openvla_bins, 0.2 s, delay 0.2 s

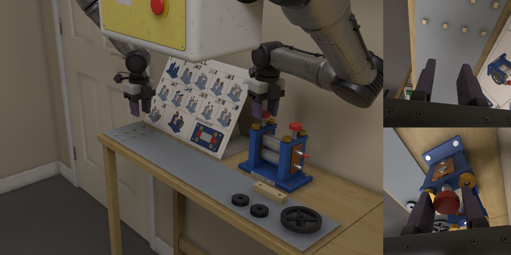R 215 -45 1310, 0 92 40, 90 -18 41, 42. L -173 -57 1503, 0 92 40, 75 -26 61, 34. Base. Camera 668, 1 -92 -40

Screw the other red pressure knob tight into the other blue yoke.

128 128 128 128 58 97 116 128 128 128 128 128 128 93 128 128 128
